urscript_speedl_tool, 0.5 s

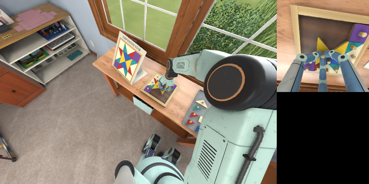R 198 631 347, 1 100 0, -50 1 87, 7, tips 0 -11 146, 10 6 146, -10 6 146. Base. Camera 689, 0 90 44, 100 0 0

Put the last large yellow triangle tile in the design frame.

speedl(in_tool([0.000, -0.002, 0.004, 0.00, 0.00, -0.02]), a=5)
rq_move(255)
set_thumb([0.000, 0.000, 0.000])
set_index([0.000, 0.000, 0.000])
set_middle([0.000, 0.000, 0.000])
set_base([0.000, 0.000, 0.000])
